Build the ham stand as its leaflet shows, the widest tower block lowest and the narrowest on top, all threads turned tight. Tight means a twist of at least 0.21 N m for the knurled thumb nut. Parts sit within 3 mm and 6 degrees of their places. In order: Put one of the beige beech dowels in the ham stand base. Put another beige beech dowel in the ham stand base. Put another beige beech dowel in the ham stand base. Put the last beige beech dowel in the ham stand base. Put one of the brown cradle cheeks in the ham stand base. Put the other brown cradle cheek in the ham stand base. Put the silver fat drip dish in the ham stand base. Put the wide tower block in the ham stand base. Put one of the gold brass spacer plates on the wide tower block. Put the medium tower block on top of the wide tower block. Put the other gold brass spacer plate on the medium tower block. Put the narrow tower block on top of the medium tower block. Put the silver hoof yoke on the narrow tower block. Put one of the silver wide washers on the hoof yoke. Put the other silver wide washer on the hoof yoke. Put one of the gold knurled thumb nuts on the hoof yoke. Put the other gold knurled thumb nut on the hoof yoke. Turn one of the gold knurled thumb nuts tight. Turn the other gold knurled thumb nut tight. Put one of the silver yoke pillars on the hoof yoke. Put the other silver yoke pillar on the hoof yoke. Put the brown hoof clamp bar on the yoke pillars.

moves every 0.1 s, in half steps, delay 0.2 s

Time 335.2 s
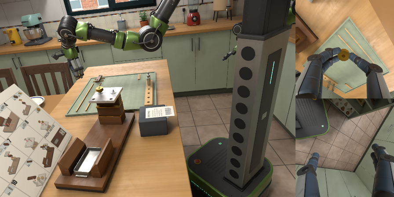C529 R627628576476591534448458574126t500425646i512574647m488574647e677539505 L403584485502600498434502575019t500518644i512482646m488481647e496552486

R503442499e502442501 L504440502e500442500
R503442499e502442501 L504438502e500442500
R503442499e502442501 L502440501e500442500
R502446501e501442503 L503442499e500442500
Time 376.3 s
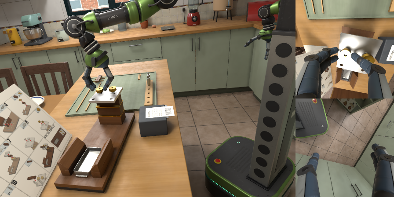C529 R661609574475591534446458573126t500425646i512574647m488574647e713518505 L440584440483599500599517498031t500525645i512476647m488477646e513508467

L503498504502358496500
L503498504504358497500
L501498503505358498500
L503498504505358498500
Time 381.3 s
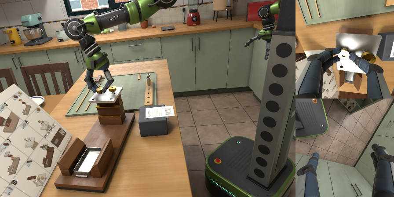C529 R661609574475591534446458573126t500425646i512574647m488574647e713518505 L441586439485599504596516477018t500518644i512482646m488482646e513508467

L499496502494642499500
L499496502496642500500
L499496502496644500500
L499496502497644501500
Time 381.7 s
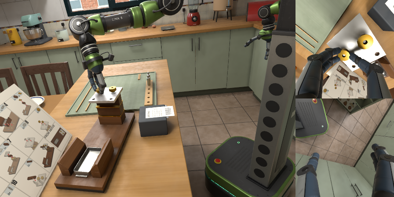C529 R661609574475591534446458573126t500425646i512574647m488574647e712518505 L441586439494599512548514413018t500518644i512483646m488483646e518516471

L500496504496644503500
L500496504498640504500
L500496504498632504500
L501496503498618504500
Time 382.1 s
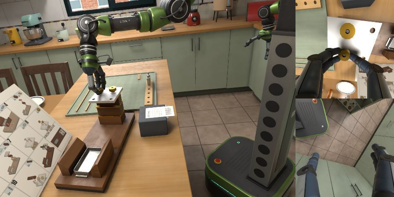C529 R660609574475591534446458573126t500425646i512574647m488574647e712518505 L440586439504599513476514404018t500519644i512483646m488483646e525523473

L501496503498594504500
L501496503498568504500
hold
L502496501501520503500
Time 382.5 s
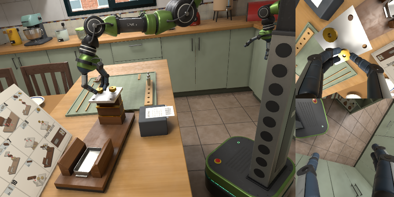C529 R660609574475591534446458573126t500425646i512574647m488574647e712518505 L440586439510599508427513433018t500519644i512483646m488484646e530527473

hold
hold
hold
hold
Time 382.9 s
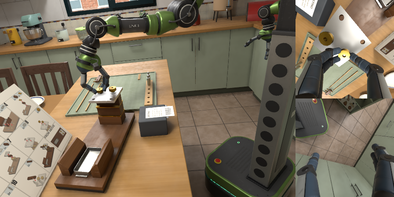C529 R661609574475591534446458573126t500425646i512574647m488574647e713518505 L440586439511599506414512451018t500519644i512483646m488483646e531528473

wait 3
L503494499
hold
hold
Lt500484494i500513495m500512495
Lt500494499i500504499m500504499
Lt500501500i500499500m500499500
Lt500502500i500498500m500498500
L503494499500490500500t500502500i500498500m500498500
L503494499500478500500
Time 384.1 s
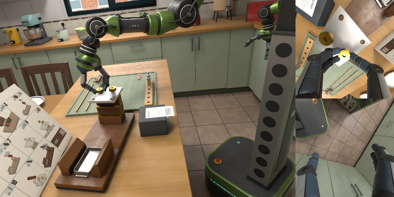C529 R661609574475591534446458573126t500425646i512574647m488574647e713518505 L440586439510599506414512451020t500520645i512482646m488482646e532528472

L503492499500452500500t500501500
L504490500500426500500t500499499m500501499
L504490500500400500500
L504490500498382499500
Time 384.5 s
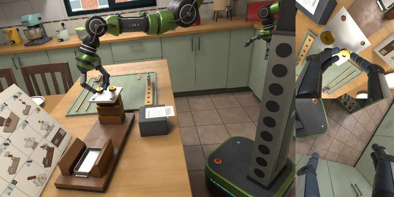C529 R661609574475591534446458573126t500425646i512574647m488574647e713518505 L440585439510599507418512443025t500522645i512480646m488479646e531528473

L504494500498370499500
L504494500498364499500t500499500
L504496500498360499500
L504496500498360499500
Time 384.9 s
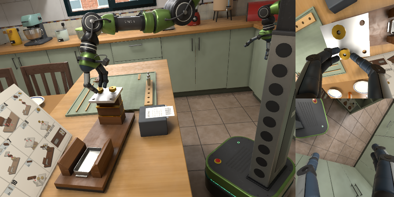C529 R661609574475591534446458573126t500425646i512574647m488574647e713518505 L441584439505599512461513409024t500522644i512480646m488481646e528525473

L504496500500360500500t500499500
L506498501500362500500
L506496501502362501500
L505496503502362501500
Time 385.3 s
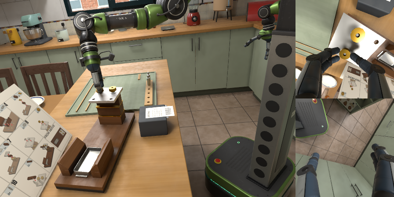C529 R661609574475591534446458573126t500425646i512574647m488574647e713518505 L441584439496599512532513406024t500522644i512480646m488481646e520519472

L505496503501360503500t500498500
L505496503501360503500
L506498506501360503500
L504498505502360501500
